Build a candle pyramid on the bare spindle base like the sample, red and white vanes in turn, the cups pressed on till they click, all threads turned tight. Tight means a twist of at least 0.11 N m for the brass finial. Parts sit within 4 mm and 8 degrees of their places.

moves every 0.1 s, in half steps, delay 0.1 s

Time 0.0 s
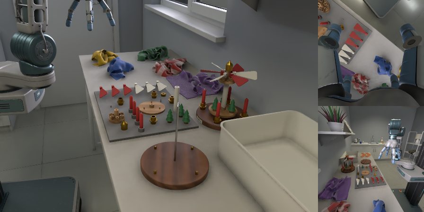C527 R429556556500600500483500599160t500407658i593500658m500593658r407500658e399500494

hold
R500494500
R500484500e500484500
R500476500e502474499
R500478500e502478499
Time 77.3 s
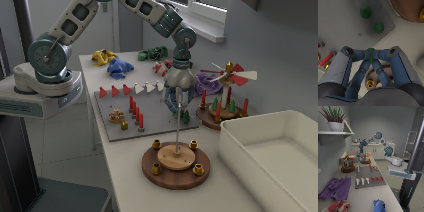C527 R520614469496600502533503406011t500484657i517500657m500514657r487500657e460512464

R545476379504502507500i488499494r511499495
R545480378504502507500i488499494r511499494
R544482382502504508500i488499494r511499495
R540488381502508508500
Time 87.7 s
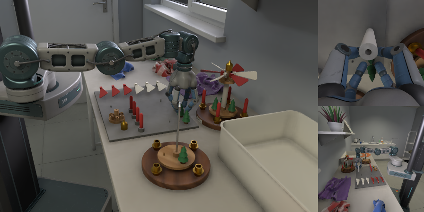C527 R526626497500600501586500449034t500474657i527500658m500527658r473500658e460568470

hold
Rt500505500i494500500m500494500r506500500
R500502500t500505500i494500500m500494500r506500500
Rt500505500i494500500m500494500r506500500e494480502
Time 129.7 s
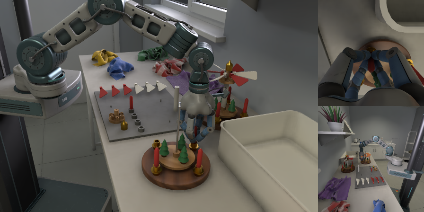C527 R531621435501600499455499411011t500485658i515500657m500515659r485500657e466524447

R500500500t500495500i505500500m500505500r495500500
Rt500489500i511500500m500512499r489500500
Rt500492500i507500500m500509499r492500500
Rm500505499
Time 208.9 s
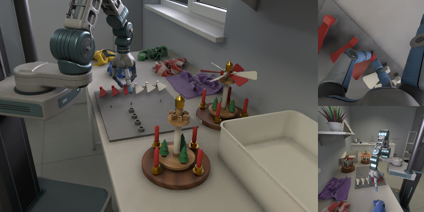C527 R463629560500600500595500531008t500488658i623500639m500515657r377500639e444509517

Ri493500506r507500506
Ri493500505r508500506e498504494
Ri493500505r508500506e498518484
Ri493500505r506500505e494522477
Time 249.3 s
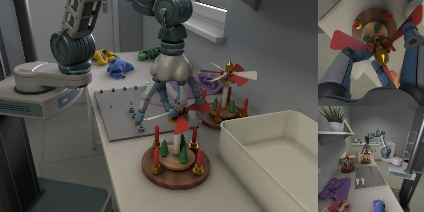C527 R509587417502600500549499413011t500486657i597500656m500515657r402500656e453504461

hold
R496482499t500496500m500504500
R490464501t500495500
R476456517500496500500i506500497m500503500r494500497
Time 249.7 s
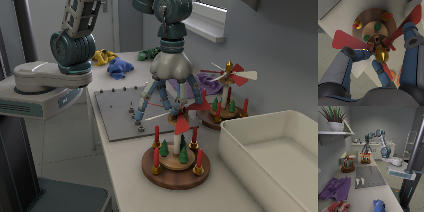C527 R509585417502600500549499413015t500484657i597500656m500517657r402500656e453504461

R467460538500492500500i516500491r485500491
R465472570500486500500t500499500i518500489m500501500r485500491
R468488594501478502500i517500489r486500490e461480575
R475504611501472502500t500499501i513500490r488500491
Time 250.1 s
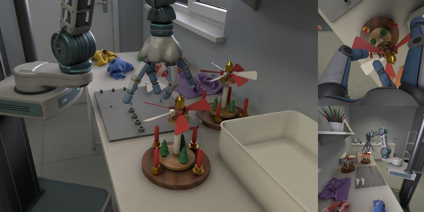C527 R501578431503600500558499419020t500481657i614500646m500520657r387500647e443498474

R482516621501470502500i509500493r490500492
R484526623501468502500i505500495
R486532622501468502500r496500496
R489534624501468502500i501500499
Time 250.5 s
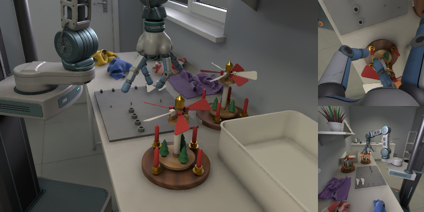C527 R498582454502600500574499432021t500480658i623500639m500520657r378500640e437497485

R489534624501468502500
R488534622500468500500r499500500
R490536621500468500500r500500501
R490536621501468502500r499500500
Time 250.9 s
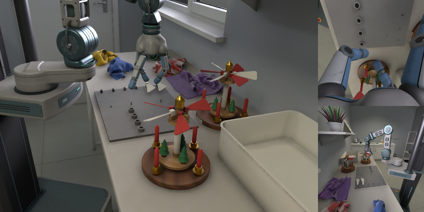C527 R495591484501600500589499455021t500480658i624500638m500520657r376500638e430496499

R490536621502468501500
R490534623502468499500
R492534622500468500500
R492534622500468500500
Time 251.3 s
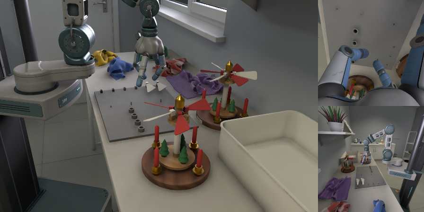C527 R493597507501600500597499475021t500480658i624500638m500520657r375500638e430496504

R492534621500468500500
R492534621502468499500
R494534622502468499500
R497536623502468499500
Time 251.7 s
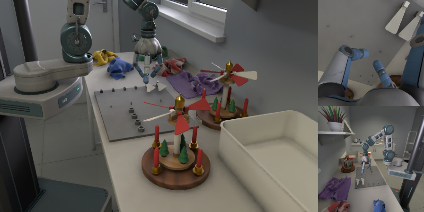C527 R491606537500600500600500502021t500480658i624500638m500520657r375500638e437498517

R496536621500468500500
R495540618500470500500
R496544607502472499500
R499548577502480499500
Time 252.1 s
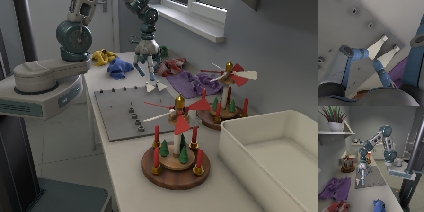C527 R490615563500600499597501525021t500480658i624500638m500520657r375500638e445503533

R498546546502488499500
R500528521
hold
hold
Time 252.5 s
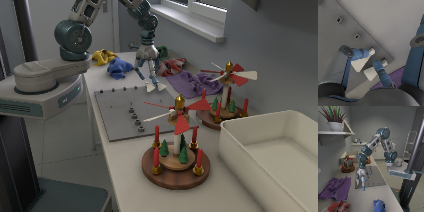C527 R490622569500600500595500530021t500480658i624500638m500520657r375500638e448507538

hold
hold
hold
R501500498
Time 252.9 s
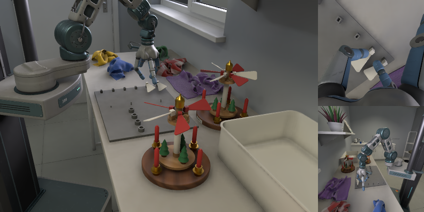C527 R490621569500600500595500530021t500480658i624500638m500520657r375500638e448506538

R501500498
hold
hold
R499516498500498500500
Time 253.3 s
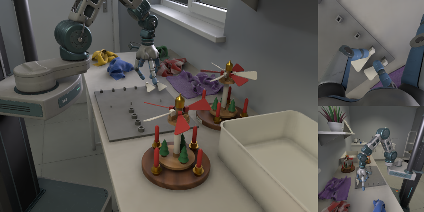C527 R490621569500600500595500530021t500480658i624500638m500520657r375500638e448506538

R499532498
R500534500
R500526500
R499514498
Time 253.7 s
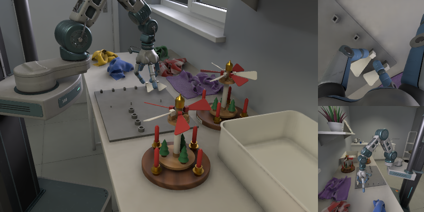C527 R490628569500600500595500531021t500480658i624500638m500520657r375500638e451509540

hold
R500500500
hold
hold
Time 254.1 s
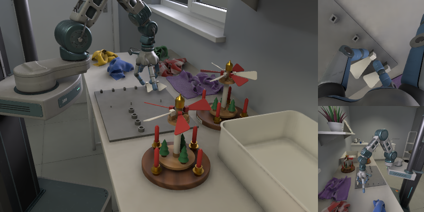C527 R490629569500600500595500530021t500480658i624500638m500520657r375500638e452509540

hold
R500502500t500506500m500496501
hold
Rt500506499m500496500
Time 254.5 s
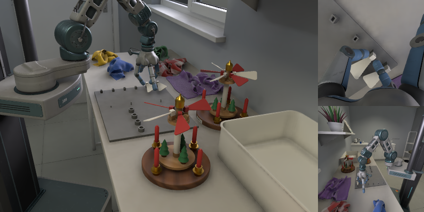C527 R490629569500600500595500531017t500483658i624500638m500518658r375500638e452509540

Rt500506500m500494500
Rt500506500m500494500
Rt500501500m500499500
Rt500503497m500495496r501500501
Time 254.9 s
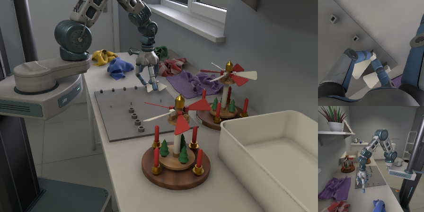C527 R490629569500600500595500531009t500487659i624500638m500515659r375500638e452509540

Rt500506495i497500503m500490493r504500504
Rt500509495i493500506m500487493r507500506
Rt500508496i493500506r507500506
R499490498i493500506r507500505
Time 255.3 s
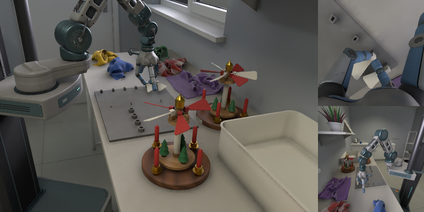C527 R490629569500600500595500531007t500488657i620500642m500514657r380500642e452510540

R501470498i493500505r507500505
R507452479496498499500i493500505r507500505
R515440450492492500500i493500505r507500505
R525438418490488503500i493500505r507500505
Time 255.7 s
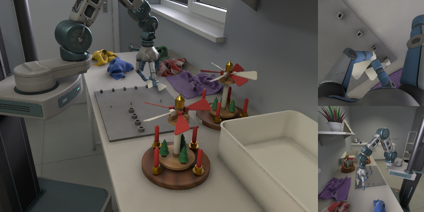C527 R492620564500600497594501533007t500488657i611500649m500514657r389500649e448505535

R533444395488484503500i494500504r507500504
R534450385491482505500i498500501r506500504e493482444
R535452380495482505500i501500499r505500503
R535454378499484504500i500500499r504500502
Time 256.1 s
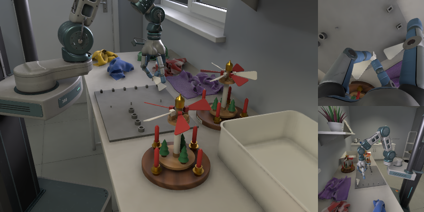C527 R498609543499600492590505543007t500488657i606500652m500514657r396500653e446502525

R536454376502484506500i497500501r501500500
R535454378504482507500i495500503r501500500
R535454380504482505500i493500504r502500501
R533454379504484505500r504500502
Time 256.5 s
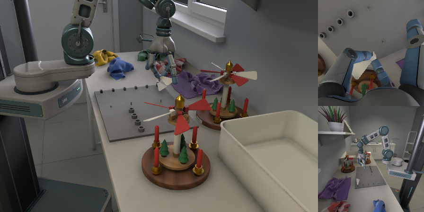C527 R507598513495600494582507556007t500488657i602500654m500514657r399500654e447499506

R533454379504484507500
R533454379504484507500
R530454377502484506500
R528454378504482505500
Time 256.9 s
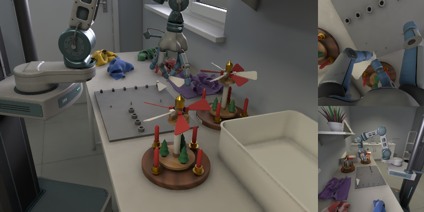C527 R513589490491600497576509565007t500488657i599500656m500514657r402500656e450499496

R528454378508484506500
R530454376508484508500
R530456376510484508500
R528462376510484506500
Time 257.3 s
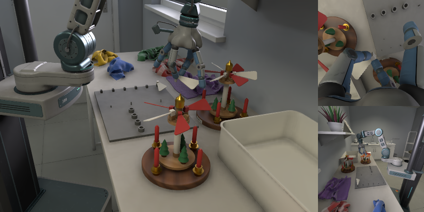C527 R519578463486599501566508574007t500488657i599500656m500514657r402500656e457502481

R527470372510486506500
R524482377510486506500
R517496383510488506500
R514506394509488504500
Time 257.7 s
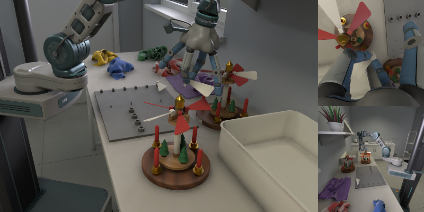C527 R524572433481598508556504582007t500488657i599500656m500514657r402500656e470516455

R506520409507490502500
R494532419506492500500
R489536447
R492532477502498499500
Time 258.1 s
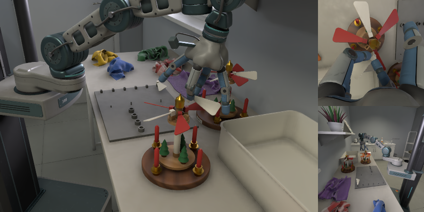C527 R523578416479597512551500586007t500488657i599500656m500514657r402500656e475529443

R496518495
R499506498
hold
hold
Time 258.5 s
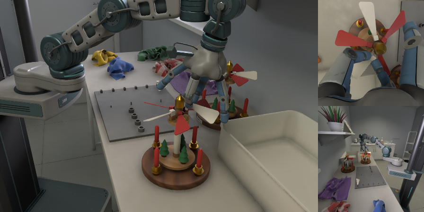C527 R523581415479597512551500586007t500488657i599500656m500514657r402500656e474528443

hold
hold
hold
R501502502
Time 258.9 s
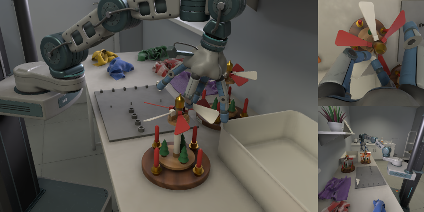C527 R523581416479597512551500586007t500488657i599500656m500514657r402500656e474528443

hold
hold
hold
R496510501502500499500
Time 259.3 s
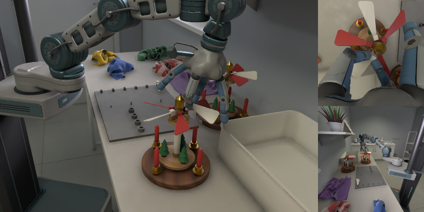C527 R523581416479597512551500586007t500488657i599500656m500514657r402500656e474528443

R494520502
R496518501502500499500
R502510499
R507508496499500498500
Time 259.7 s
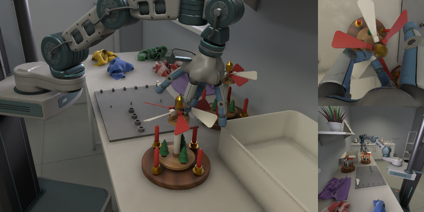C527 R522584416480597514551498586007t500488657i599500656m500514657r402500656e474527444

R507506496497500497500
R504504499495500491500
R497502505492500486500
R496502507489500484500
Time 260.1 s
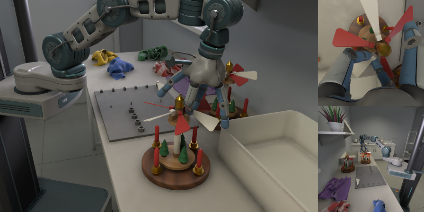C527 R523585415484598512551498586007t500488657i599500656m500514657r402500656e474525445

R494504508487498485500
R489512505487498485500
R487514504490500486500
R491510505494500493500
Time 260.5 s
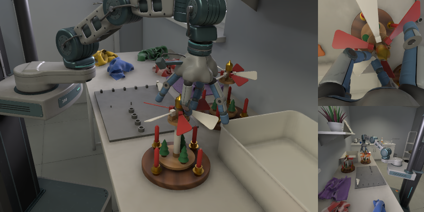C527 R522586416497600504550498587007t500488657i599500656m500514657r402500656e475527461

hold
hold
hold
hold
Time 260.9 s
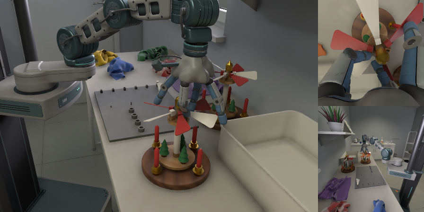C527 R522587416498600503550499587007t500488657i599500656m500514657r402500656e474530465

hold
Rt500505498m500492496
Rt500501499m500498499
Rt500499500m500501500
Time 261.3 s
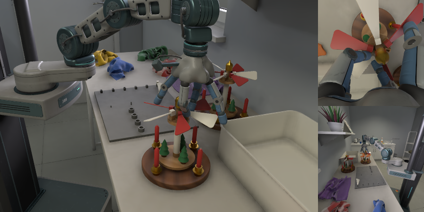C527 R522587416498600502550499587007t500488657i599500656m500514657r402500656e474530465

Rt500498500m500502500
hold
hold
hold
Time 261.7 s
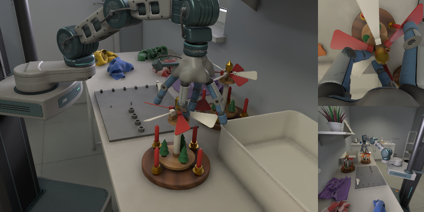C527 R522587416498600502550499587012t500485657i599500656m500516657r402500656e474530465

hold
R504480499t500495500i511500493m500504500r488500493
R511462501498500499500t500494500i518500489r485500491
R522456519494500500500i520500487r485500491
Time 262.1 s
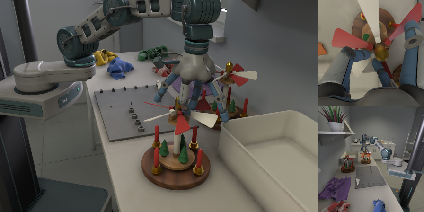C527 R523583416499600502550499587018t500482657i607500651m500519657r394500651e474526464

R531460545489502499500i514500490r486500490e486434525
R528472577487504499500i509500493r488500491
R514486602487508497500i505500495r491500492
R500504620487512497500
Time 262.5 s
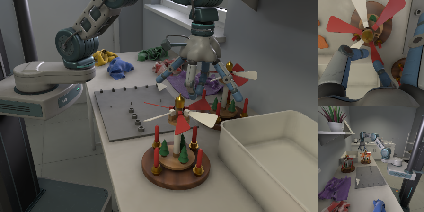C527 R528578428499600494552505585022t500479657i621500641m500520657r380500642e471516470

R486518630489516497500i502500498r497500497
R478526629493518498500e458492611
R475530625498518499500e456498597
R477532627499518498500
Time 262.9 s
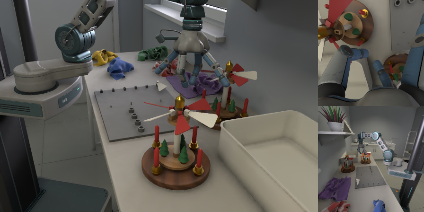C527 R524583459500599488564510577022t500479657i624500639m500520657r376500638e461513500

R477532627499518498500
R475532625499520498500
R477532627501518498500
R477532627501518498500
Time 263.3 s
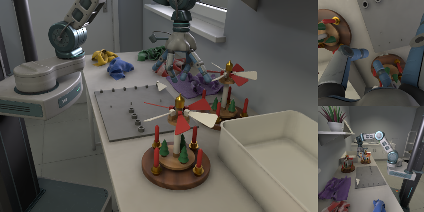C527 R519589483500599487573509568022t500479657i624500639m500520657r376500638e454511512

R476534625499518498500e468506563
R478534624501518498500e470510558
R477534627503518497500e473510553
R478536622506518498500e478514548
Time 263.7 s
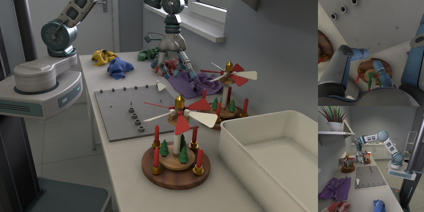C527 R514596510501599487582507557022t500479657i624500639m500520657r376500638e446512525

R478536624506516498500
R478534624508516498500
R478536624508518500500
R480538622508518500500
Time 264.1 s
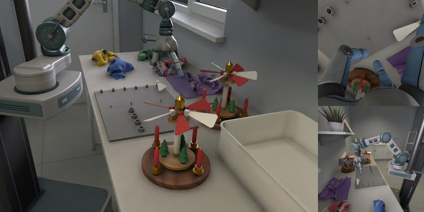C527 R510604538500600491589504546022t500479657i624500639m500520657r376500638e442515536

R482540621508516500500
R481542617510516499500
R482546609510516497500e499532540
R487550580508512498500
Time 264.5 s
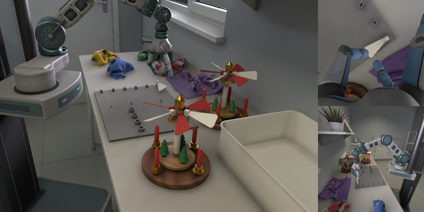C527 R505613564500600497594501534022t500479657i624500638m500520657r376500638e442519545

R493548550506506500500
R500530521
hold
hold
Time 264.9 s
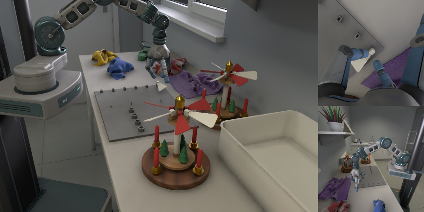C527 R504622574499600500595501530022t500479657i624500638m500520657r376500638e443525550

hold
hold
hold
hold
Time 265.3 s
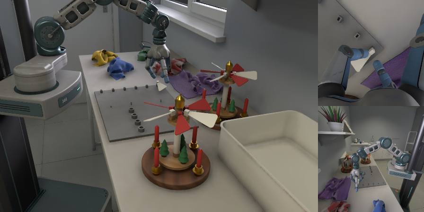C527 R504621573500600500595500530022t500479657i624500638m500520657r376500638e443525550

R499500498
hold
hold
hold
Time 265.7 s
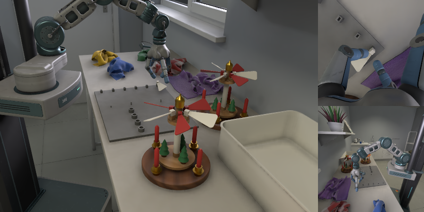C527 R504621573500600500595500530022t500479657i624500638m500520657r376500638e443525550

R499516498
R499532498
R500534500
R500528500
